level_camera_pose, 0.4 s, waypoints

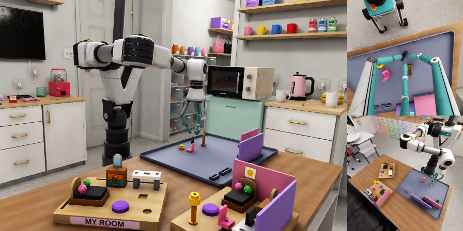R 106 310 1189, 0 100 0, 100 0 7, 22, tips 0 -17 199, 15 9 199, -15 9 200. Base. Camera 374, 1 20 98, 100 -3 0
R527577547500600500600500507022t500500500i500500500m500500500 B500500500

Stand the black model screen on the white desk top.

R526581547500600501600500507030t500496500i504502500m497502500
